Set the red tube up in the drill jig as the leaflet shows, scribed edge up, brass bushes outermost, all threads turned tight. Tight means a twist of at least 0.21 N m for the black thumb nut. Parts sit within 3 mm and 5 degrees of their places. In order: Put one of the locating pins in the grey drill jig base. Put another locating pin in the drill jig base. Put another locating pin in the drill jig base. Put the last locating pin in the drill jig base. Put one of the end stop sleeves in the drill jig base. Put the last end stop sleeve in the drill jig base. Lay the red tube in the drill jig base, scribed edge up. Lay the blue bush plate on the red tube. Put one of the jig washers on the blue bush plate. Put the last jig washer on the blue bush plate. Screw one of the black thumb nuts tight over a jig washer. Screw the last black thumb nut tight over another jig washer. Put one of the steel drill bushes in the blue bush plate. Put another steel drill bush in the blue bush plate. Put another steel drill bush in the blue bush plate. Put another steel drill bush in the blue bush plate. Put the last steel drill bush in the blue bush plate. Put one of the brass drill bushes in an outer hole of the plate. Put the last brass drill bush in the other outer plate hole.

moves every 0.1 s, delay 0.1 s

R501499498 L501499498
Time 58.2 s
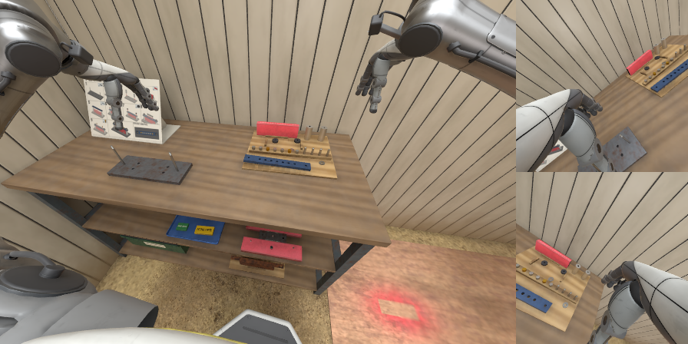C544 R575547374500600500524500597103t509490633i525612635m507613635r489613631e628533292 L416556367500600500476500403104t509510633i525388635m506387635r489387631e359561296

B501504502
B503513508
B506525515
L495501501 B509537523
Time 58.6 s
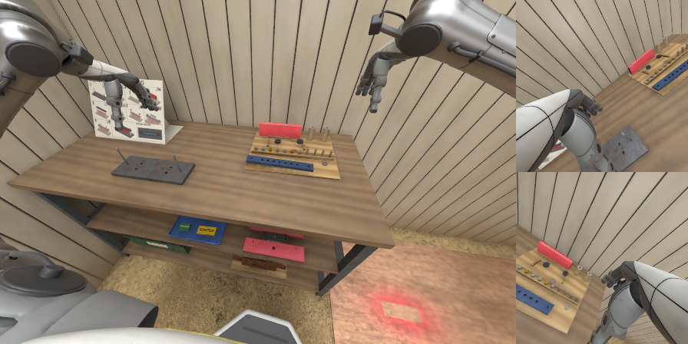C544 R575548374499600500524500597103t509490633i525612635m507613635r489613631e627533293 L416556367499600500476500403104t509510633i525388635m506387635r489387631e357561297

B511547529
R495499501 B512555534
B513560537
B514562538
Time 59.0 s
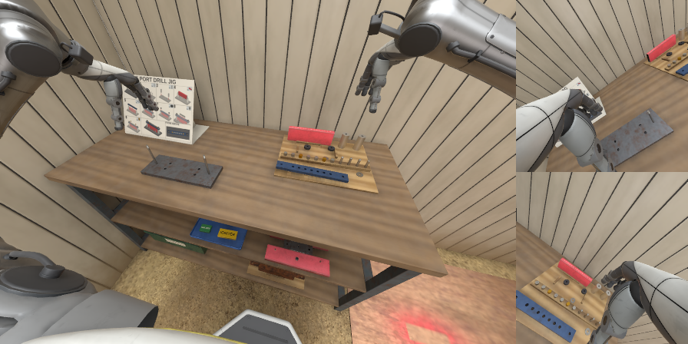C544 R575548374500600500524500597103t509490633i525612635m507613635r489613631e628533291 L416556367500600500476500403104t509510633i525388635m506387635r489387631e359561296

B514561538
B513558536
B511551532
B509542526
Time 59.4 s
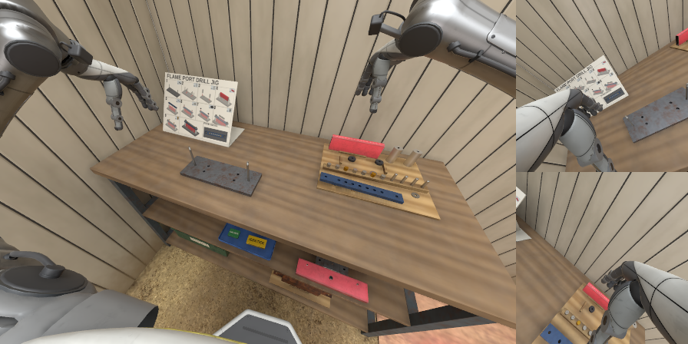C544 R576547374500600500524500597103t509490633i525612635m507613635r489613631e630533291 L417557367500600499476500403104t509510633i525388635m506387635r489387631e360561296

B507531519
B505518512
hold
hold
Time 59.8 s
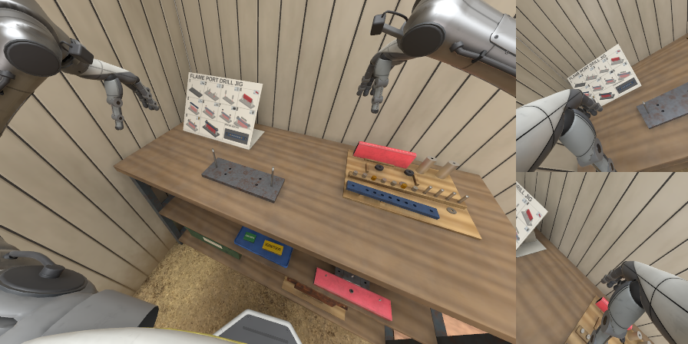C544 R576547373500600500524500597103t509490633i525612635m507613635r489613631e630533290 L418556367500600500476500403104t509510633i525388635m506387635r489387631e360561296

hold
hold
hold
hold
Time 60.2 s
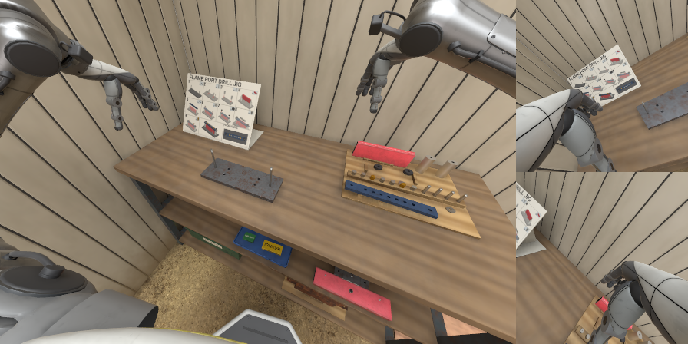C544 R575547374500600500524500597103t509490633i525612635m507613635r489613631e628533292 L416556367500600500476500403104t509510633i525388635m506387635r489387631e359561296

hold
hold
hold
hold
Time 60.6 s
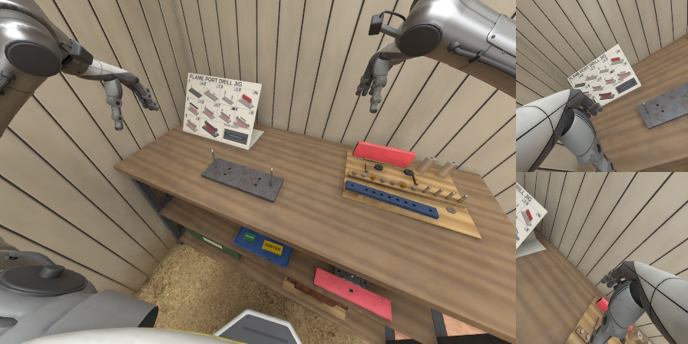C544 R575547374500600500524500597103t509490633i525612635m507613635r489613631e628533292 L417556367500600500476500403104t509510633i525388635m506387635r489387631e359561296

hold
Ri499500500m500496500
Ri497500500m499475496r499483501
Ri494500500m499446477r499454491
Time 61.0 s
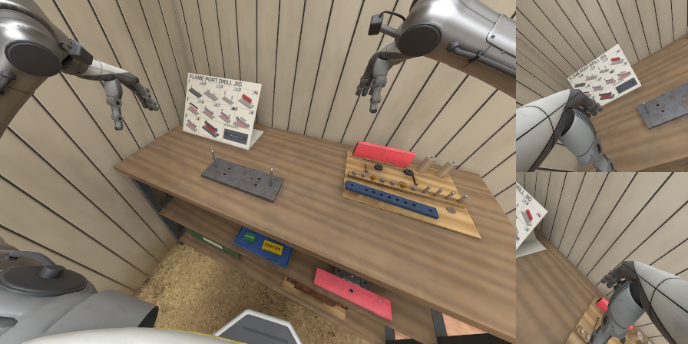C544 R575547374500600500524500597102t509490633i524612635m506604635r488609632e629533292 L416556367500600500476500403104t509510633i525388635m506387635r489387631e359561296

Ri493500499m500444458r500435460
Rm501467455r501452443
Rm501488473r502480454
Rr501498479
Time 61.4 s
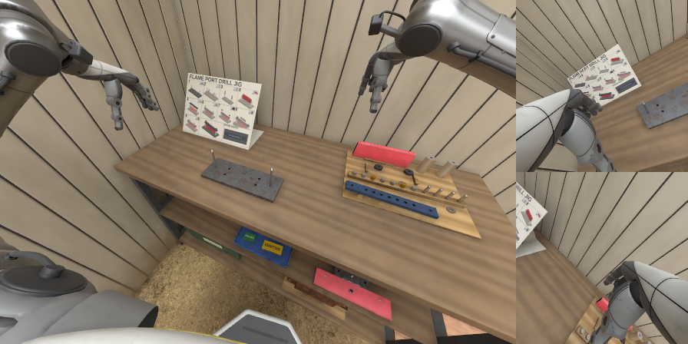C544 R575547374500600500524500597074t509490633i517612634m506549586r489543578e628533292 L416556367500600500476500403104t509510633i525388635m506387635r489387631e359561296

Rm500498494
Rr500500498
Rr500500499
Rm500500499
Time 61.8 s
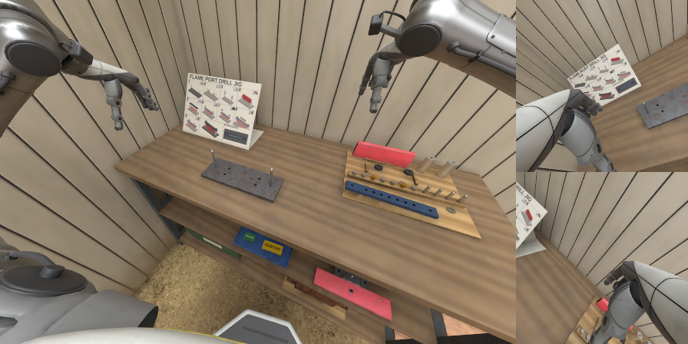C544 R575547374500600500524500597073t509490633i517612634m506547580r489543572e628533292 L416556367500600500476500403104t509510633i525388635m506387635r489387631e359561296

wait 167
R510506496t501504501i500492502 L487500492500496500500e492494484
R521513493t501507501i499489502 L473502486500492500500e488499474
R532520489t502510500i500487501 L463503480500488500500e487506469
R540524487t502510500i500489500 L458503478500485500500e487501464
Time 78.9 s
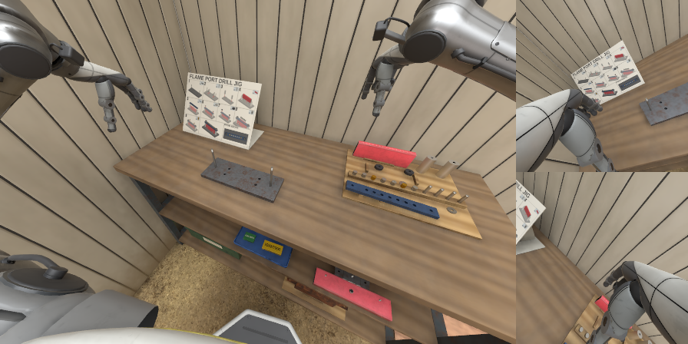C544 R581551372500600500524500597063t510496634i516603636m506547580r489543572e634537286 L409557364501600500484500401104t509510633i525388635m506387635r489387631e355562287

R544529488t502510500i500490500 L457503479500483501500e487502463
R545530487t502510500i500490500 L458503479500484502500e490499466
R545531487t502510500i500490500 L465503483499488501500e493502474
R545529487t502510500i500489500 L475501487499493501500e496501483
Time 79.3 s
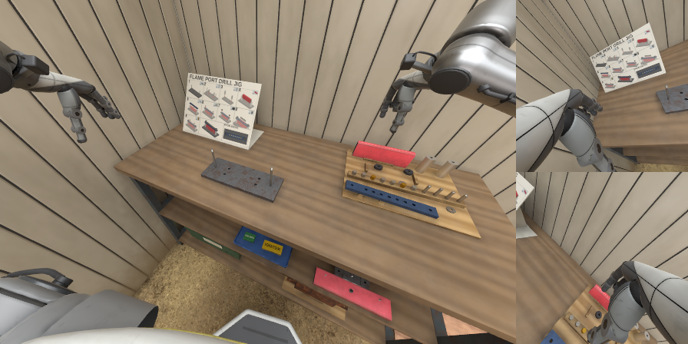C544 R599564368500600500524500597043t512509634i516589636m506547580r489543572e644543272 L391559356501600501507501400104t509510633i525388635m506387635r489387631e350564273

R545530487t502510500i500489500 L487501493e498499491
R545530487t502510500i500489500
R545530487t501508500i500494499 L500499499500499501500
R545530487t501507500i500495499
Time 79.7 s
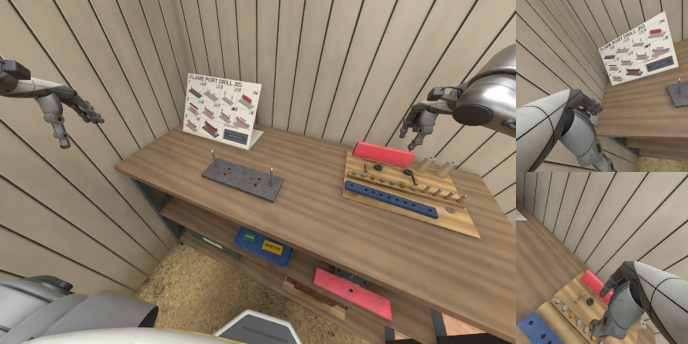C544 R618577363500600500524500597024t514521634i517576636m506547580r489543572e651548257 L386560354501600500511500401104t509510633i525388635m506387635r489387631e350565270

R544529487t500497500
R544529487t500504499i501490498m500500499r500500499
R544531487t500501500i499501500m500501500r500501500
R542533488t500504500i499501501
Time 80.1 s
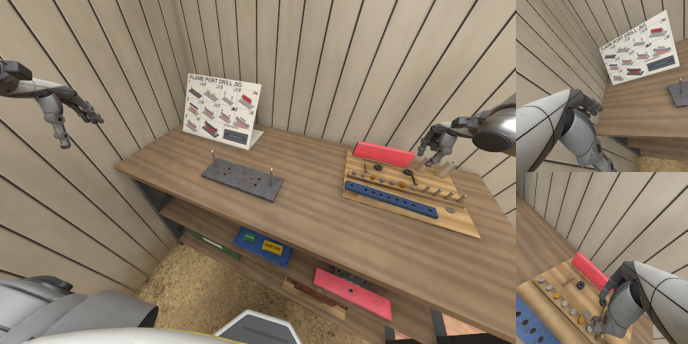C544 R637590358500600500524500597017t514524634i517569634m507547580r489543571e654551246 L386560354500600500511500401104t509510633i525388635m506387635r489387631e350565270

R535534489t500503500m500500501
R529534491t500506499i500495499m500500499r500500499
R518529494t502518496i503482495m500500497r500500497
R509522497t500500501i500501500m500500501r500499500e500506497
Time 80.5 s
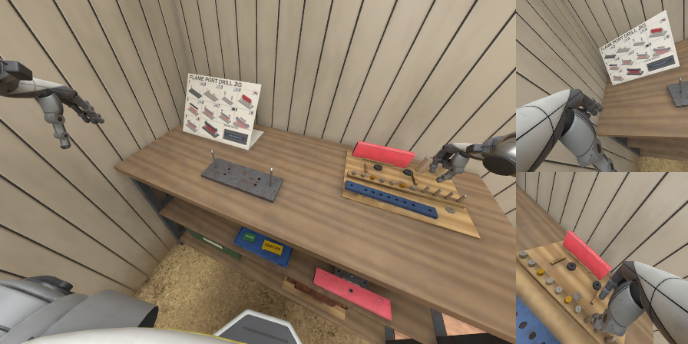C544 R651605354500600500524501597012t515530633i517569635m507547579r489544571e655555240 L386560354500600500511500401104t509510633i525388635m506387635r489387631e350565271

R503512498t499496502m500500501
Rm500500502
hold
Rt500499500
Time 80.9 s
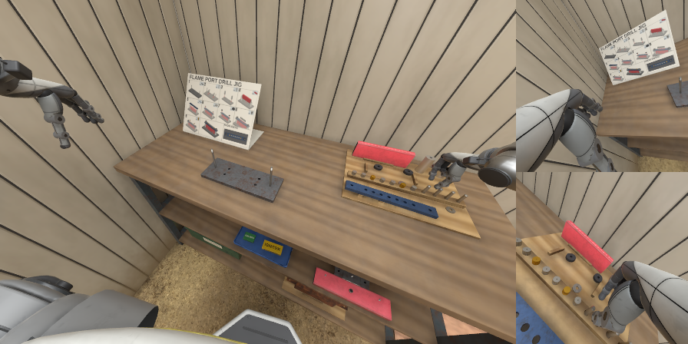C544 R652609353500600500524500597013t515530635i517572635m507547580r489543571e655555240 L386560354500600500511500401104t509510633i525388635m506387635r489387631e350565271

hold
hold
L500498498
hold
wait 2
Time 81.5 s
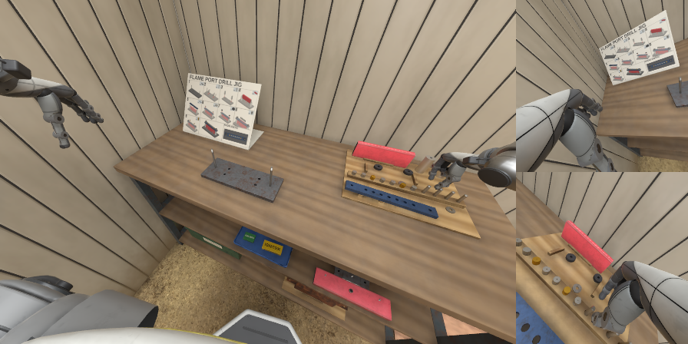C544 R652609353500600500524500597014t515529634i517572635m507547581r489543571e655555240 L386559353500600500511500401104t509510633i525388635m506387635r489387631e350565271

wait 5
R499505499t501504500i500498500
R499512499t501506500i500496500
R499514499
R500512498t501505500i500496500
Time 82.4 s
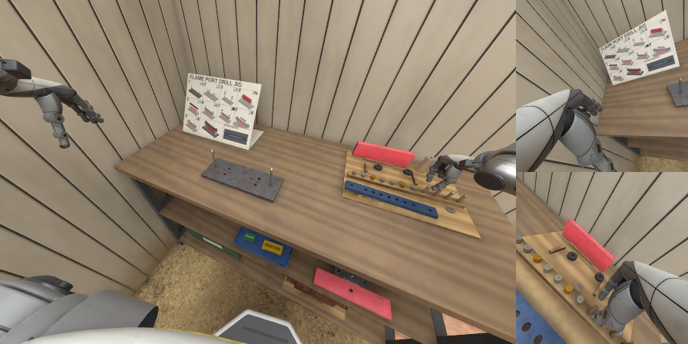C544 R652613353500600500524500597007t516534634i517569635m507547580r489543571e655557240 L386559353500600500511500401104t509510633i525388635m506387635r489387631e350565271

R500508498t501505500i500496500
R500505499i500496500
Rt501504500i500496500
R500501499t501504500i501496500
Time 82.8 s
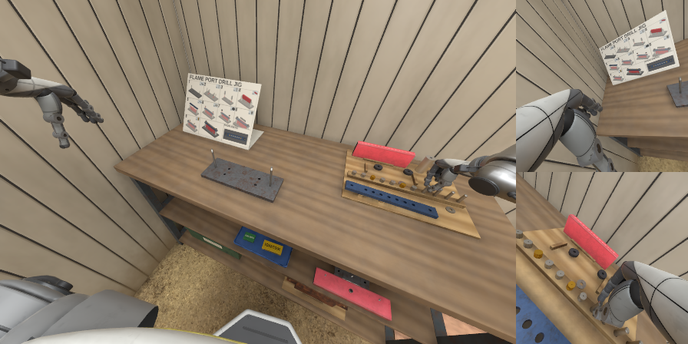C544 R652616353500600500524500597000t517539634i517564635m507547580r489543571e654558240 L386559353500600500511500401104t509510633i525388635m506387635r489387631e350565271

Rt501505500i501495500
Rt500503499i500496499m500500499
Rt501508497i501491497m500500497r500501498
Rt501514494i502487494m500500496r500500497
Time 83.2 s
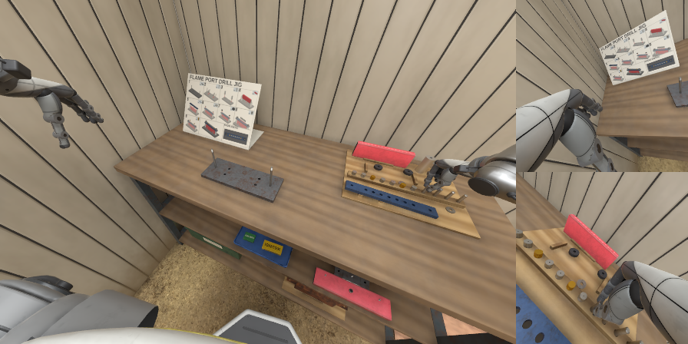C544 R652616353500600500524500597000t517540635i517562636m507547579r489543571e655559240 L386559353500600500511500401104t509510633i525388635m506387635r489387631e350565271

Rt501514495r500500497
R500498499t501515495i502487495m500500497r500500497
R499495499t501514495m500500497r500500497
R499491499t501514495m500500497r500500497
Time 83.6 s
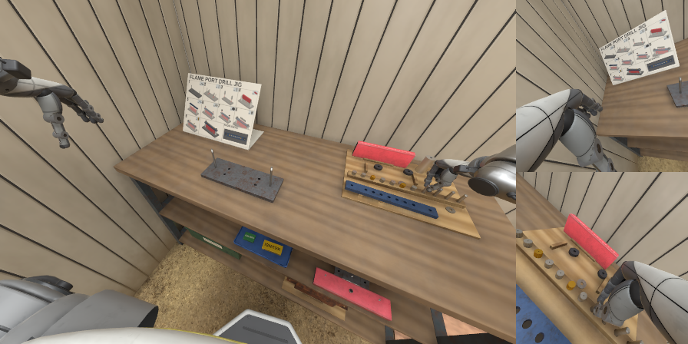C544 R652616353500600500524500597000t517541634i517562635m507548575r489544567e654558240 L386559353500600500511500401104t509510633i525388635m506387635r489387631e350565271

R500486499t501514495i502486495m500500497r500501497
R499482499t501514495m500500497r500501497
R491479501t501514495m500500497r500501497
R481480503t501514495m500500497r500501497
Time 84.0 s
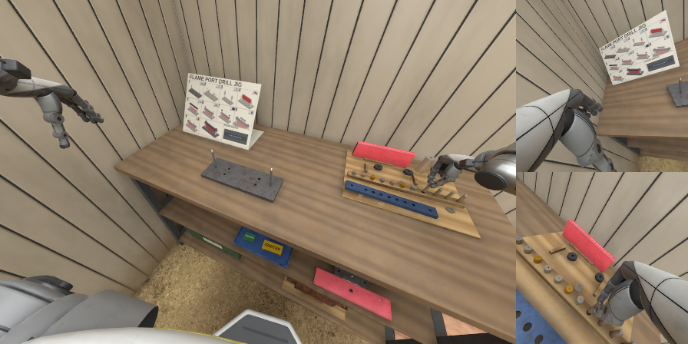C544 R650609354500600500524500597000t517541634i517562635m507548572r489545563e655556240 L386559353500600500511500401104t509510633i525388635m506387635r489387631e350565271

R466485506500499500500t501514495m500500497
R453491508500498500500t501514495m500501497r500501499
R447497508500497500500t501514495r500501499
R445499509500496500500t501514495
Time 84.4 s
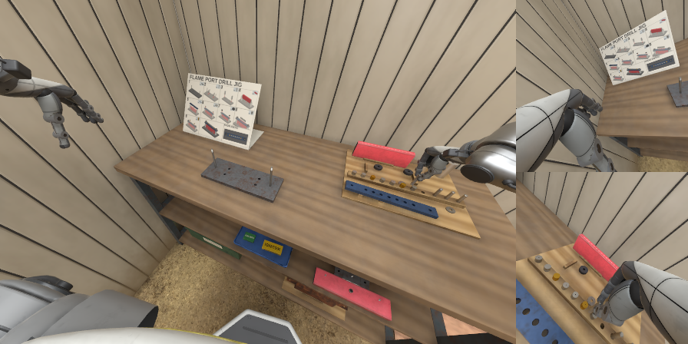C544 R633605357500600500522500598000t517541634i517562635m507549568r489546560e653558246 L386559353500600500511500401104t509510633i525388635m506387635r489387631e350565271

R445500509500495500500t501514495e492512528
R445499509500495501500t501514495e491510529
R445499509500495501500t501514495e489511531
R444499509500495501500t501514495e486514534
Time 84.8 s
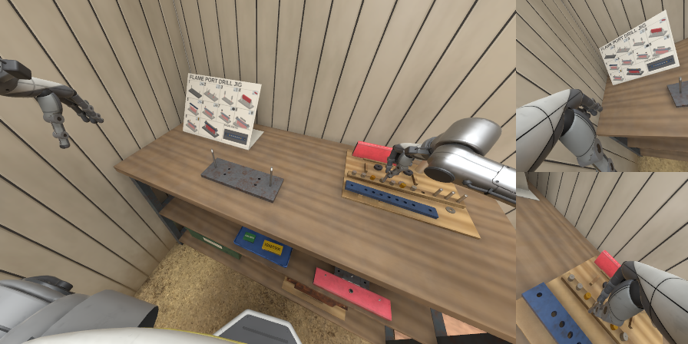C544 R609605361500600500515500599000t517541634i517562635m507549568r489546560e650562258 L386559353500600500511500401104t509510633i525388635m506387635r489387631e350564271

R445500509500495500500t501514495e484513535
R445500509500495500500t501514495e481512537
R445499509500494501500t501514495e479510537
R445499509500494501500t501514495e477511536
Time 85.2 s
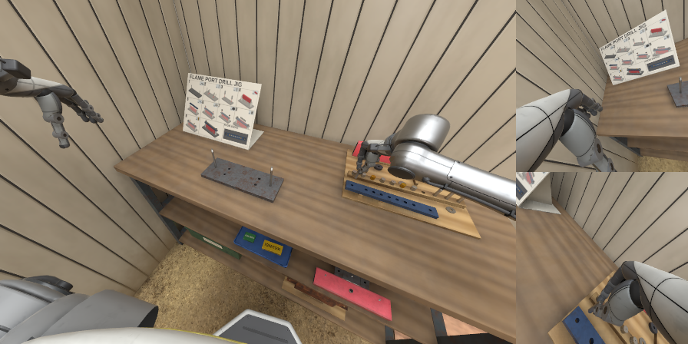C544 R585605366500600500507500600000t517542634i517562635m507549568r489546560e642567273 L386559353500600500511500401104t509510633i525388635m506387635r489387631e350564270

R446500509501494500500t501514495e475509536
R446500509501494500500t501514495
R445499509500494500500t501514495
R446499509500494501500t501514495
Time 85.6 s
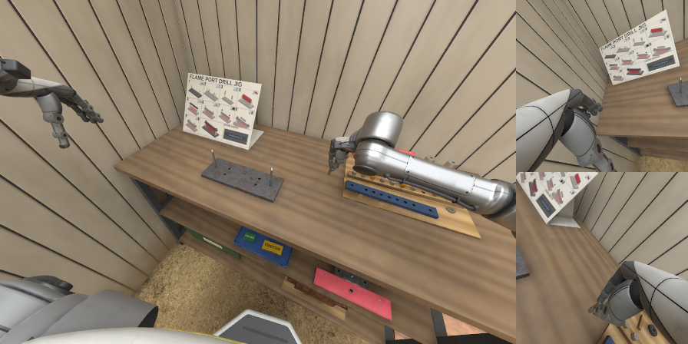C544 R562605370500600500499500600000t517541634i517562635m507549568r489546560e631571288 L386559353500600500511500401104t509510633i525388635m506387635r489387631e350565270

R446500508500494501500t501514495
R446499508501494500500t501514495
R446499509501495500500t501514495e462501531
R446499509501495501500t501514495e461498529
